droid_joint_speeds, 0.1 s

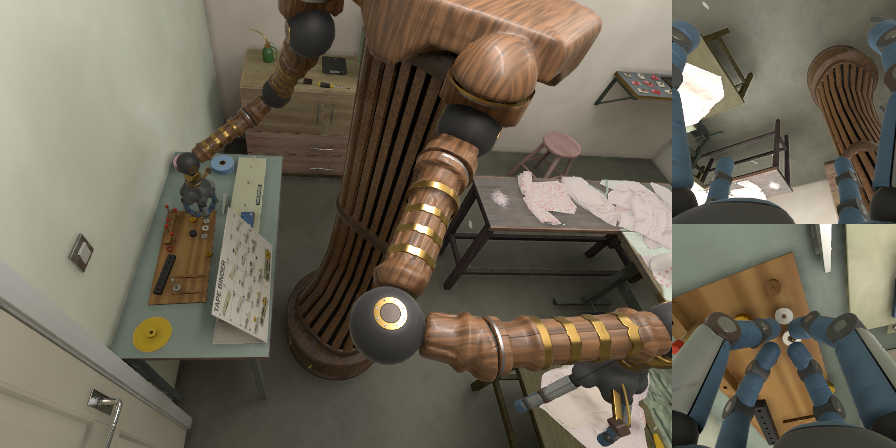R joints -63 -41 61 88 37 -70 -82, 363 -557 83, -1 0 -100, 22 98 0, 18, tips 0 -19 179, 20 0 179, 0 19 179, -19 0 179. L joints 14 83 87 125 -86 -97 21, 218 690 602, 0 0 -100, 94 -34 0, 195, tips 0 110 179, 110 0 179, 0 -110 179, -110 0 179. Torso joints 756. Base. Camera 734 451 1339, -48 -38 -79, -71 70 10

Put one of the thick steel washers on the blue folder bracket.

[-0.11, 0.12, 0.03, -0.36, -0.03, 0.23, -0.09, 0.91, 0.000, 0.000, 0.000, 0.000, 0.000, 0.000, 0.000, 0.000, 0.000, 0.000, 0.000, 0.000, 0.00, 0.00, 0.00, 0.00, 0.00, 0.00, -0.01, 0.00, 0.000, 0.000, 0.000, 0.000, 0.000, 0.000, 0.000, 0.000, 0.000, 0.000, 0.000, 0.000, 0.001, 0.000, 0.000, 0.00]
